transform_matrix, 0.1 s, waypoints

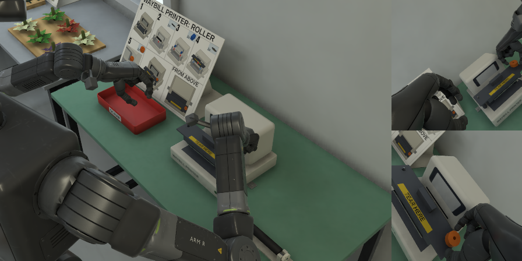R 514 -186 125, 0 0 -100, 99 17 0, 22, tips 15 21 124, 15 74 125, 6 43 71, -9 40 63, -22 40 57. L 461 88 242, 25 -24 -94, -83 44 -34, 28, tips 15 -25 124, 23 -68 125, 7 -68 125, -10 -40 66, -21 -39 60. Base. Camera -304 -646 1052, 61 44 -66, 58 -81 -1
right matrix: -0.172 0.985 -0.003 0.514 0.985 0.172 0.003 -0.186 0.004 -0.002 -1.000 0.125; gripper: 0.022; thumb: 0.015 0.021 0.124; index: 0.015 0.074 0.125; middle: 0.006 0.043 0.071; ring: -0.009 0.040 0.063; little: -0.022 0.040 0.057
left matrix: -0.496 -0.831 0.253 0.461 -0.864 0.441 -0.244 0.088 0.091 -0.339 -0.936 0.242; gripper: 0.028; thumb: 0.015 -0.025 0.124; index: 0.023 -0.068 0.125; middle: 0.007 -0.068 0.125; ring: -0.010 -0.040 0.066; little: -0.021 -0.039 0.060
base: 0.000 0.000 0.000

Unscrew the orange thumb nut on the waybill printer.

right matrix: 0.521 0.854 -0.005 0.514 0.854 -0.521 0.003 -0.185 0.000 -0.006 -1.000 0.125; gripper: 0.013; thumb: 0.015 0.027 0.124; index: 0.015 0.066 0.126; middle: 0.006 0.043 0.074; ring: -0.010 0.040 0.066; little: -0.022 0.039 0.060
left matrix: -0.493 -0.832 0.253 0.461 -0.865 0.439 -0.242 0.088 0.090 -0.338 -0.937 0.241; gripper: 0.027; ring: -0.010 -0.040 0.065; little: -0.021 -0.039 0.059
